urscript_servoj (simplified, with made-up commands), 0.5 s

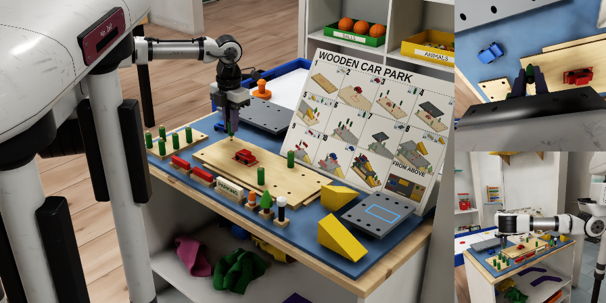R joints -21 92 96 89 -92 -84 -31, 755 -225 69, 0 0 -100, -61 -79 0, 17. Torso joints 619. Base. Camera -598 -461 757, 86 16 -49, 16 -99 -4
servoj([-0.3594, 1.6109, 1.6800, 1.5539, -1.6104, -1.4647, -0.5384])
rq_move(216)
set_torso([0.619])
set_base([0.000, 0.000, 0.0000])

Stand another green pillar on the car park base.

servoj([-0.3596, 1.5951, 1.6904, 1.5555, -1.5946, -1.4545, -0.5409])
rq_move(255)
